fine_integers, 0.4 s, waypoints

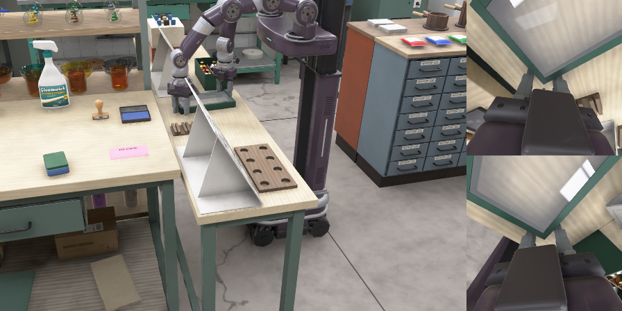R 350 70 15, -1 0 -100, 78 -63 0, 40. L 575 215 15, -1 1 -100, -77 64 1, 40. Base. Camera 882 2032 841, -25 -84 -49, -96 27 2
34979,6967,1455,28346,13538,-162,4034,57454,21455,1494,13265,-28439,-131,4049,0,0,0

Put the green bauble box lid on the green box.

35698,7624,1559,28361,13540,-59,4032,56727,20837,1543,13272,-28445,-128,4045,-5,-3,0
